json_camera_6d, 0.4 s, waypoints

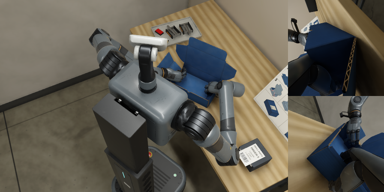R 403 -9 1626, 21 29 93, -83 -45 33, 38, tips 17 27 123, 27 82 124, 6 81 125, -15 75 121. L 227 -141 1708, 52 -40 75, -82 -48 31, 0, tips 15 -36 123, 24 -51 125, 6 -49 125, -13 -48 121. Base. Camera 2219, -5 -54 -84
{"right": {"position": [0.403, -0.009, 1.626], "rotation": [-0.517, 0.843, -0.148, -0.830, -0.450, 0.329], "gripper": 0.038, "thumb": [0.017, 0.027, 0.123], "index": [0.027, 0.082, 0.124], "middle": [0.006, 0.081, 0.125], "ring": [-0.015, 0.075, 0.121]}, "left": {"position": [0.227, -0.141, 1.708], "rotation": [-0.238, 0.781, 0.578, -0.818, -0.482, 0.314], "gripper": 0.000, "thumb": [0.015, -0.036, 0.123], "index": [0.024, -0.051, 0.125], "middle": [0.006, -0.049, 0.125], "ring": [-0.013, -0.048, 0.121]}, "base": [0.000, 0.000, 0.000]}

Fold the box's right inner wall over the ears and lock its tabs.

{"right": {"position": [0.405, -0.009, 1.627], "rotation": [-0.519, 0.842, -0.150, -0.829, -0.452, 0.330], "gripper": 0.030, "thumb": [0.017, 0.035, 0.123], "index": [0.027, 0.081, 0.124], "middle": [0.006, 0.081, 0.125], "ring": [-0.015, 0.073, 0.121]}, "left": {"position": [0.227, -0.139, 1.713], "rotation": [-0.232, 0.771, 0.593, -0.817, -0.485, 0.311], "gripper": 0.000, "thumb": [0.019, -0.062, 0.113], "index": [0.023, -0.036, 0.119], "middle": [0.006, -0.040, 0.120], "ring": [-0.013, -0.044, 0.119]}, "base": [0.000, 0.000, 0.000]}
